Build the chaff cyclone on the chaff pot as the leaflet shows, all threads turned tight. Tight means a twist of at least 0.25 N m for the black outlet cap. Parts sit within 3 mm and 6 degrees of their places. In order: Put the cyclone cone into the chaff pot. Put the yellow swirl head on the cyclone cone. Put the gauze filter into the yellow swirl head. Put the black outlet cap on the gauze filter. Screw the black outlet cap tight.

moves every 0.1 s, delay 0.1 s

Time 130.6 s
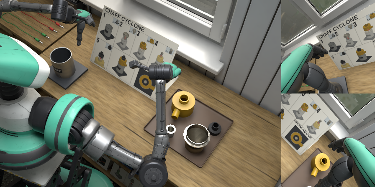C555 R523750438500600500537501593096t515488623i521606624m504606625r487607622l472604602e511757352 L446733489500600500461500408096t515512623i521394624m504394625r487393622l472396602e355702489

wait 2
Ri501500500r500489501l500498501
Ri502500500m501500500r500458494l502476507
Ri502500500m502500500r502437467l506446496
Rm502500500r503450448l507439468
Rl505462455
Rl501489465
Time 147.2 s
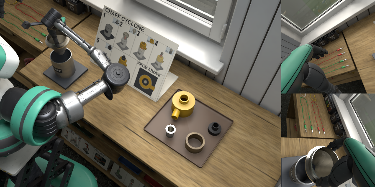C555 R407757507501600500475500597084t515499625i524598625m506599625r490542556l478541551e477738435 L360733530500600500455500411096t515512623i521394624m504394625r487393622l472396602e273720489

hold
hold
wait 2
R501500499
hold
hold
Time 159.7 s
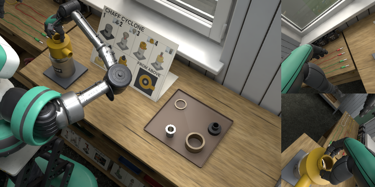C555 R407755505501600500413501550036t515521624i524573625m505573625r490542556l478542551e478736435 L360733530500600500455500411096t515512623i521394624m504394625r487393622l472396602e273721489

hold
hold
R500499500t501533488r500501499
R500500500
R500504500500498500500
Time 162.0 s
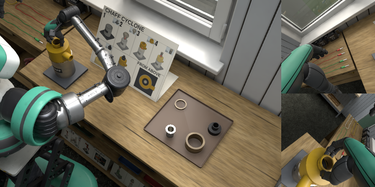C555 R406763505500600500411500546038t514520624i524573625m506573625r490543556l478542551e478741434 L360733530500600500455500411096t515512623i521394624m504394625r487393622l472396602e273721489

Rt500499500i500502500m500502500
Rt500499500i500502500m500502500
Rt500496500i500505500m500504500r500500501
Rt501492500i500508500m500507500r500499502l500499501
Rt501494500i500505500m500505500r500498506l500498505
Rt501497500r500499504l500499504
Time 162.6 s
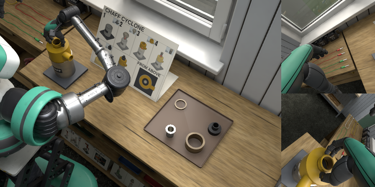C555 R406764505500600500411500546052t514513624i524580625m506580625r490542557l478541552e478741434 L360733530500600500455500411096t515512623i521394624m504394625r487393622l472396602e273721489

R500499499r500499506l500499503
R500491499t500501500m501500500r500499505l501498503
R500481499l501499503
R507469494r500500502
R518461486r500500501l500500502
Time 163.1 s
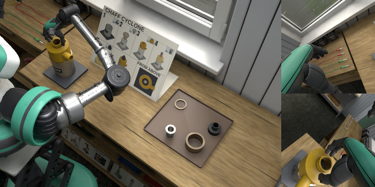C555 R406759505500600500411500546054t515512624i524581625m507581625r490540565l479538558e478738434 L360733530500600500455500411096t515512623i521394624m504394625r487393622l472396602e273721489

R535470476
R547489467l500500501e527499461
R555503461e530505449
R557506460e527505444
R557508460
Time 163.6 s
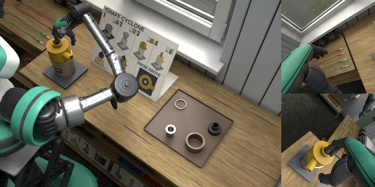C555 R427750491500600501411499546054t515512624i524581625m507581625r490540566l478539559e490738414 L360733530500600500455500411096t515512623i521394624m504394625r487393622l472396602e273721489

R556509461499501499500
R555511461
R555512461
R556515461
R555517461499500500500
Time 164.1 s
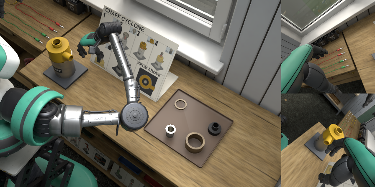C555 R454755471500600501412500547054t515512624i524581625m507581625r490540566l478539559e495737385 L360733530500600500455500411096t515512623i521394624m504394625r487393622l472396602e273721489

R555519462
R554520462
R553522463
R553523463
R553524463499501500500
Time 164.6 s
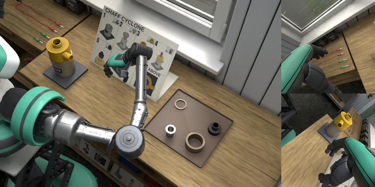C555 R482765452500600501412500547054t515512624i524581625m507581625r490540566l478539559e491729361 L360733530500600500455500411096t515512623i521394624m504394625r487393622l472396602e273721489

R552525463
R552526464
R551526465500500499500
R551527465
R551528465
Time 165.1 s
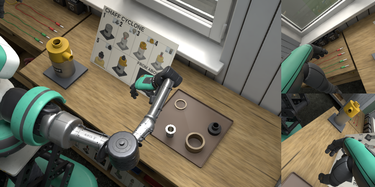C555 R508778434499600501412499548054t515512624i524581625m507581625r490540566l478539559e488724355 L360733530500600500455500411096t515512623i521394624m504394625r487393622l472396602e273721489

R549528466499501499500
R545526469
R535521475
R525515483
R513508491
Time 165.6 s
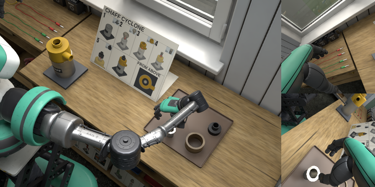C555 R530791418500600500413500549054t515512624i524581625m507581625r490540566l478539559e490729359 L360733530500600500455500411096t515512623i521394624m504394625r487393622l472396602e273721489

R505503497
R500500500500500500500
hold
hold
R500510500
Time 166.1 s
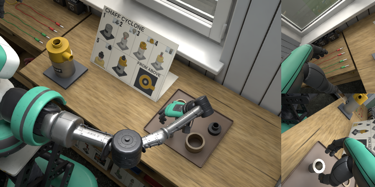C555 R532792417500600500413500549054t515512624i524581625m507581625r490540566l478539559e491730360 L360733530500600500455500411096t515512623i521394624m504394625r487393622l472396602e273721489

R500520499
R500527499
R500526500
R500523500
R500517500
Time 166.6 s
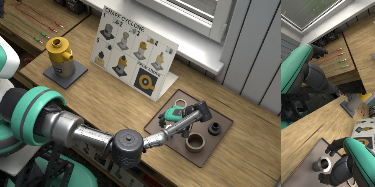C555 R532802417500600500413500549054t515512624i524581625m507581625r490540566l478539559e491733362 L360733530500600500455500411096t515512623i521394624m504394625r487393622l472396602e273721489

R500509500
hold
hold
hold
Rt500503500i500497500m500497500
Rt500509500i500491500m500492500
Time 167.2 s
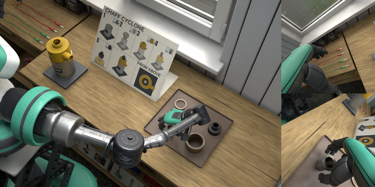C555 R532806416500600500413500549054t515512624i524581625m507581625r490540566l478539559e491734362 L360733530500600500455500411096t515512623i521394624m504394625r487393622l472396602e273721489

Rt500512500i500488500m500488500
Rt500511500i500489500m500488500
Rt500501500i500499500m500499500
Rt501513497i499494499m499494498r500500498l500501499
Rt503527491i498487496m499488495r500500497l501500497
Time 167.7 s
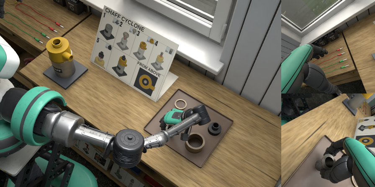C555 R532806416500600500413500549031t515523624i524570625m507570625r490540566l478539559e491734362 L360733530500600500455500411096t515512623i521394624m504394625r487393622l472396602e273721489

Rt504532488i498483495m499484494r500500497l501501497
R500498500m500484494r500500497
R500489500t503530488i498483495m500483494r500500497l501501498
R500477500t503531488r500500497l500500498
R499461500t502530488r500500497l500500498
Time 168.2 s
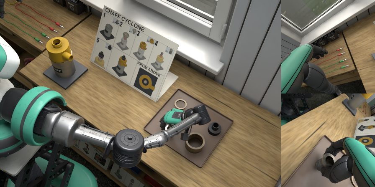C555 R532803417500600500413500549024t516528623i524567625m506567625r490540561l479540555e491733361 L360733530500600500455500411096t515512623i521394624m504394625r487393622l472396602e273721489

R495449502t502528489i497485496m499485494r500501497l500500498
R483446510500501500500t501524491i498487496m499487495l500501498
R471450519500503500500t501521493i498489497m500489496r500501498l500501498e494485485
R460460528500504500500t501519494i498490497m500490496e493491485
R453469533500504501500t501517495i498491497r499501499l500501499e494494489
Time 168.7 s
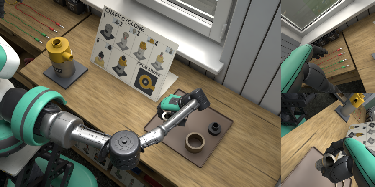C555 R524780422501600500414501551024t515528623i524567625m506567625r490541557l479541552e488725355 L360733530500600500455500411096t515512623i521394624m504394625r487393622l472396602e273721489

R450475535500504501500t501516496i498491498m500491497l500501499
R449476535500505501500t501517495i499491498r499501499
R449475535501505501500t501520494i499490497m500490496r500501499
R449475535501505501500t501521493r500502499
R449475536500504501500t501522493i498489497m500489496
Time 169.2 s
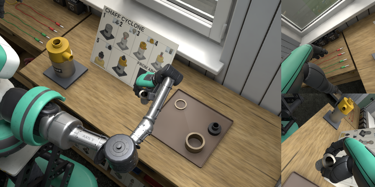C555 R499766439501600500418501557024t515527624i524567625m506567625r490542556l478542551e487724354 L360733530500600500455500411096t515512623i521394624m504394625r487393622l472396602e273721489

R449475536500504501500t502523493i498489497
R449476536501505501500t502525492i498488497m500488496
R449477536501505501500t502524492
R449479536501505501500t502523492m500488495
R448482537500505500500t501521493i498489496
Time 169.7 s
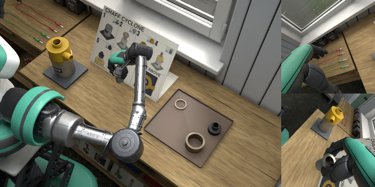C555 R473754458500600500423500564024t515528624i524567625m506568625r490543556l478542551e493731368 L360733530500600500455500411096t515512623i521394624m504394625r487393622l472396602e273721489

R448485537500505500500t501520494i498489497m500489496
R447487537501505500500t501519494i499490497m500490496e504511556
R446490537501505501500e500506555
R445492538501505501500e496503558
R446496538500505501500e491502559
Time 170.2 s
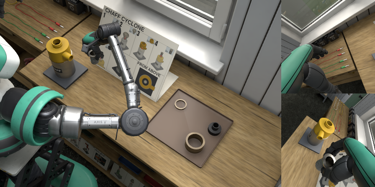C555 R447748476500600500429501570024t515528624i524567625m506568625r490543556l478542551e495737396 L360733530500600500455500411096t515512623i521394624m504394625r487393622l472396602e273721489

R446499538500505500500e486500559
R446501538501505500500e482497555
R446503538501505500500
R449502536501505500500
R454502533501505500500
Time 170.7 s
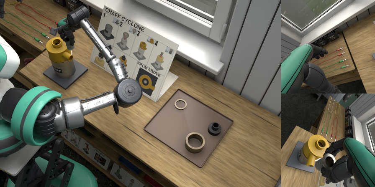C555 R419747496501600499435501576024t515528624i524567625m506568625r490543556l478542551e485735425 L360733530500600500455500411096t515512623i521394624m504394625r487393622l472396602e273721489

R465502526501504501500
R476503517
R489502509
hold
R501500500
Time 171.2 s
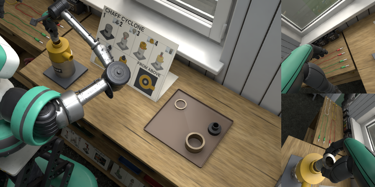C555 R406748505500600500438500578024t515528624i524567625m506568625r490543556l478542551e478734435 L360733530500600500455500411096t515512623i521394624m504394625r487393622l472396602e273721489

hold
hold
R500503500502501500500
R501507499503501500500
R501511499503500500500
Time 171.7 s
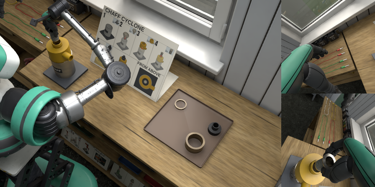C555 R406749505500600502438498579024t515528624i524567625m506568625r490543556l478542551e479735434 L360733530500600500455500411096t515512623i521394624m504394625r487393622l472396602e273721489

R501512499
R500513500
R500513500
R500513500
R500512499
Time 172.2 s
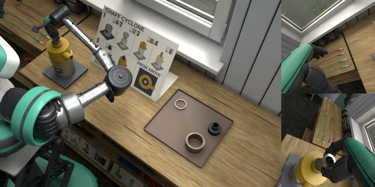C555 R406756505500600504438497579024t515528624i524567625m506568625r490543556l478542551e480739432 L360733530500600500455500411096t515512623i521394624m504394625r487393622l472396602e273721489

R500511500
R500509500e502502497
R500505500e502500498
Re502499498
hold
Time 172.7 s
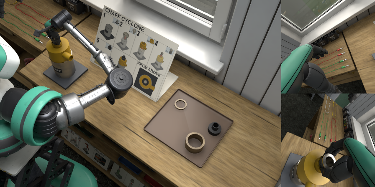C555 R406760505500600504438497578024t515528624i524567625m506568625r490543556l478542551e480740431 L360733530500600500455500411096t515512623i521394624m504394625r487393622l472396602e273721489

R501501500500500500500
Rt502520494i498489497m500489496
Rt501510498i499495499m500494498
R500502500t499500500i500499500m500499500
R500503500t500499500i500501500m500501500
Rt500499500i500502500m500502500
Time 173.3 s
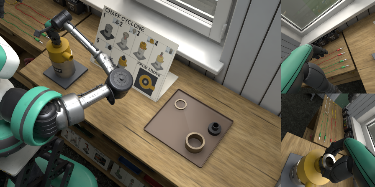C555 R406760505499600504438496578027t514525624i525567625m506568625r490543556l478542551e480740431 L360733529500600500455500411096t515512623i521394624m504394625r487393622l472396602e273721489

R500504500t500499500i500503500m500503500
Rt500498499i500504500m500503500
Rt501491500i500511501m500510500r500498504l500499503
Rt501484500i500520501m500518500r500499503
Rt501482500i499521500m500525500r500498507l501498506
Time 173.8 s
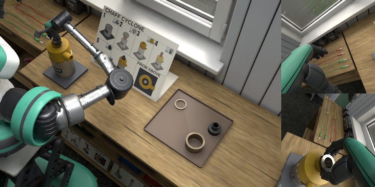C555 R406761505499600504438496578047t515516624i524578625m506578625r490542559l478541553e481741430 L360733529500600500455500411096t515512623i521394624m504394625r487393622l472396602e273721489

Rt500489500i499511500m500514500r500499504l500499503
R500493499i500503500m500503500r500500504l500500503
R500483499499500500500i500499500m500496501r500500502l500500502
R505470497498501500500r500500502
R514459493497504500500
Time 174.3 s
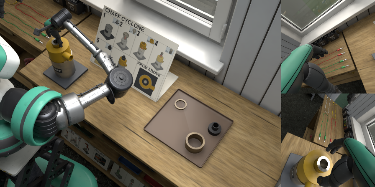C555 R407755505500600503438498579068t515505624i524588625m506589625r490541564l478540558e480738432 L360733530500600500455500411096t515512623i521394624m504394625r487393622l472396602e273721489

R529463486497507499500r500500501l501500501
R547480478498511500500r500499501
R559496472500514500500e529499451
R563504470500515500500r500499501l500499501e528501443
R562505470500515500500
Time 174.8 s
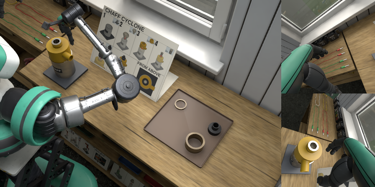C555 R430746494500600501455499589068t515505624i524588625m506588625r490540566l479539559e490734414 L360733530500600500455500411096t515512623i521394624m504394625r487393622l472396602e273721489

R561505471499515500500
R562506471499515500500
R562507471499515499500
R562509470499514499500
R561510471499514500500
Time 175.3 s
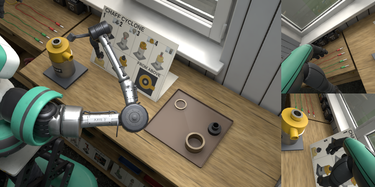C555 R461749479500600500479500598068t515505624i524588625m506588625r490540566l478539560e496734384 L360733530500600500455500411096t515512623i521394624m504394625r487393622l472396602e273721489

R561512471500514500500
R560514472500515500500
R560516472500515499500
R560517472500515500500
R559519472500514500500
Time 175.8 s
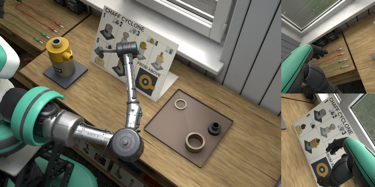C555 R491757465500600500505500600068t515505624i524588625m506588625r490540566l478539560e490727358 L360733530500600500455500411096t515512623i521394624m504394625r487393622l472396602e273721489

R559520472500514500500e487489474
R559521472500514499500e489493480
R559522473500514499500
R558523473499514500500
R557524473499514500500
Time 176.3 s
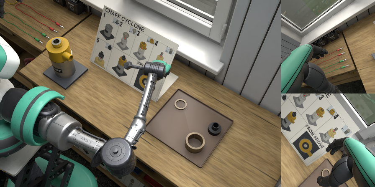C555 R521768451500600500529500596068t515505624i524588625m506588625r490540566l478539560e485723349 L360733530500600500455500411096t515512623i521394624m504394625r487393622l472396602e273721489

R557525473500514499500
R557526473500514499500
R557526473500514499500
R556527474500514500500
R556528474500514500500
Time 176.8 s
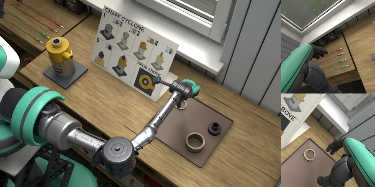C555 R550781437499600500551500586068t515505624i524588625m506588625r490540566l478539560e486724351 L360733530500600500455500411096t515512623i521394624m504394625r487393622l472396602e273721489

R556529475500513499500
R554528476500513499500
R551527477500513499500
R543523481500511499500
R531517486500508499500
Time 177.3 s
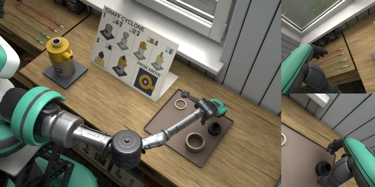C555 R576795424500600500569501573068t515505624i524588625m506588625r490540566l478539560e491732362 L360733530500600500455500411096t515512623i521394624m504394625r487393622l472396602e273721489

R518510493
R507504498500502500500
hold
hold
R500500500500500499500
